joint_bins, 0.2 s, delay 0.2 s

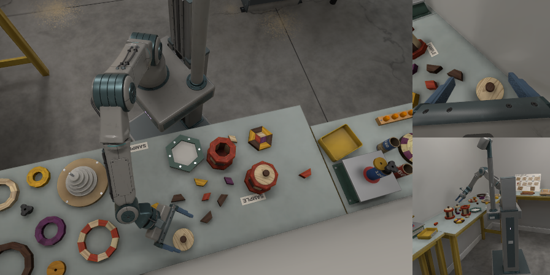R joints -45 50 7 86 70 49 56, 346 601 87, -41 69 -59, 86 51 1, 110. Torso joints 542. Base. Camera 364 645 1097, -28 -24 -93, -77 63 6

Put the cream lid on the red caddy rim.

128 130 128 126 128 128 128 255 128 128 128 128
